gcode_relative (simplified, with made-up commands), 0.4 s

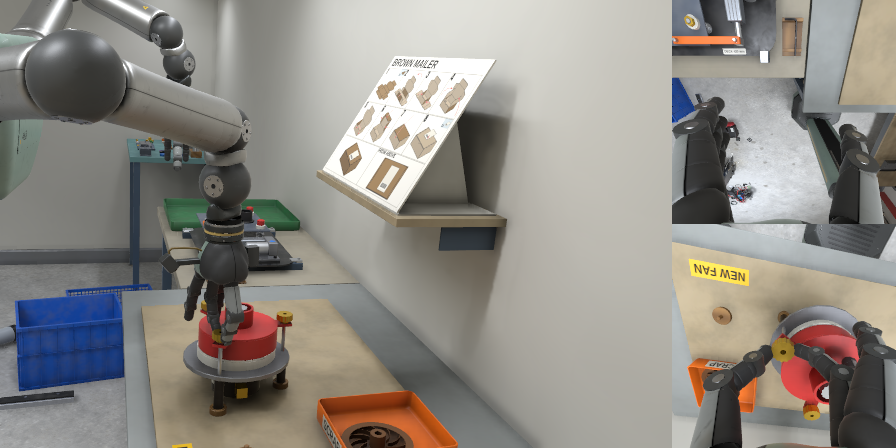R 460 -308 156, 1 0 -100, -32 95 -1, 21, tips 0 -21 144, 23 82 143, 0 17 146, -23 78 145. L 399 391 312, 0 0 -100, 0 -100 0, 126, tips 0 76 145, 23 -74 147, 0 -74 147, -23 -74 147. Base. Camera 372 -1280 572, 25 94 -23, 97 -24 8

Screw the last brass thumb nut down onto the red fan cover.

T1 G91 G1 X-0.8 Y-0.5 Z-0.2 A-0.4 B0.2 C26.4 S23.9
T1 M100 (thumb) 0.0 -6.9 1.9
T1 M100 (index) 0.0 1.2 -0.4
T1 M100 (middle) 0.0 7.7 2.1
T1 M100 (ring) 0.0 0.9 0.1
